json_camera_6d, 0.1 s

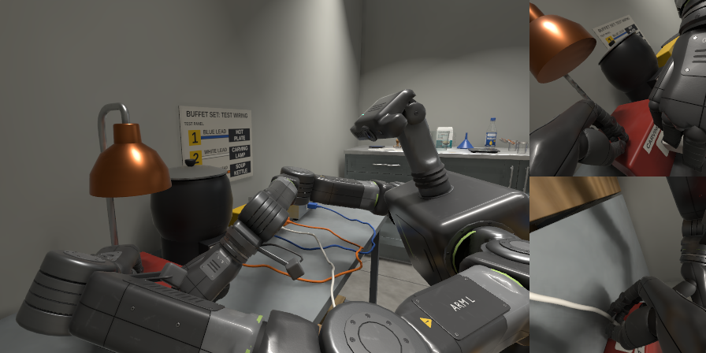R -128 253 511, -40 81 43, -56 15 -81, 6, tips 16 31 125, 25 52 126, 6 53 126, -10 40 67, -21 39 59. L -231 201 506, -10 77 63, 21 64 -74, 0, tips 15 -43 124, 24 -50 125, 6 -50 125, -10 -40 63, -21 -39 57. Base. Camera 379, -2 -98 -17
{"right": {"position": [-0.128, 0.253, 0.511], "rotation": [0.725, 0.567, -0.392, -0.560, 0.154, -0.814], "gripper": 0.006, "thumb": [0.016, 0.031, 0.125], "index": [0.025, 0.052, 0.126], "middle": [0.006, 0.053, 0.126], "ring": [-0.010, 0.040, 0.067], "little": [-0.021, 0.039, 0.059]}, "left": {"position": [-0.231, 0.201, 0.506], "rotation": [0.973, -0.058, 0.226, 0.210, 0.638, -0.741], "gripper": 0.000, "thumb": [0.015, -0.043, 0.124], "index": [0.024, -0.050, 0.125], "middle": [0.006, -0.050, 0.125], "ring": [-0.010, -0.040, 0.063], "little": [-0.021, -0.039, 0.057]}, "base": [0.000, 0.000, 0.000]}

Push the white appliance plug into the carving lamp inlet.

{"right": {"position": [-0.136, 0.251, 0.519], "rotation": [0.716, 0.575, -0.397, -0.568, 0.148, -0.810], "gripper": 0.000, "thumb": [0.017, 0.051, 0.119], "index": [0.022, 0.044, 0.123], "middle": [0.005, 0.045, 0.122], "ring": [-0.010, 0.040, 0.064], "little": [-0.021, 0.040, 0.057]}, "left": {"position": [-0.229, 0.213, 0.508], "rotation": [0.973, -0.059, 0.225, 0.210, 0.634, -0.745], "gripper": 0.000, "thumb": [0.016, -0.053, 0.121], "index": [0.022, -0.044, 0.123], "middle": [0.006, -0.044, 0.122], "ring": [-0.010, -0.040, 0.062], "little": [-0.021, -0.040, 0.055]}, "base": [0.000, 0.000, 0.000]}
